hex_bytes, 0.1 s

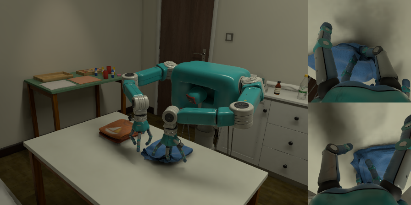R -47 604 1105, 3 100 -1, 100 -3 -8, 44, tips 0 -29 123, 96 0 108, 0 29 123, -96 0 109. L 88 618 999, 0 100 0, -30 0 -95, 0, tips 0 9 121, 76 0 122, 0 -5 118, -75 0 122. Base. Camera 655, 1 33 94, 100 -3 0

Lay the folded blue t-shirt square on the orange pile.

7D98288227F5801881A59800800800800800800800800800800800800800800800800800800FFF800800800800800800800800800800800800800800800
